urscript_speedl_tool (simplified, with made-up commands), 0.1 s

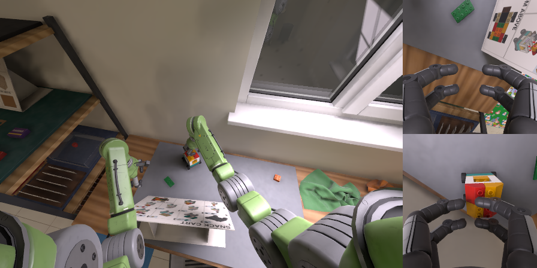R -36 743 461, -7 99 12, -87 0 -50, 14, tips 18 -14 131, 18 15 135, -18 15 131, -18 -14 131. L -306 705 283, 0 100 0, 14 0 -99, 34, tips 19 25 130, 18 -25 131, -18 -25 130, -18 24 130. Base. Camera 885, 0 79 61, 100 0 0

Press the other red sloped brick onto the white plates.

right: speedl(in_tool([-0.002, 0.000, -0.022, 0.00, 0.00, 0.00]), a=5)
right: rq_move(209)
right: set_thumb([0.000, 0.000, 0.000])
right: set_index([0.000, -0.005, -0.010])
right: set_middle([0.000, -0.010, -0.010])
right: set_ring([0.000, 0.000, 0.000])
left: speedl(in_tool([0.000, 0.000, 0.000, 0.00, 0.00, 0.00]), a=5)
left: rq_move(186)
left: set_thumb([0.000, 0.000, 0.000])
left: set_index([0.000, 0.000, 0.000])
left: set_middle([0.000, 0.000, 0.000])
left: set_ring([0.000, 0.000, 0.000])
set_base([0.000, 0.000, 0.00])
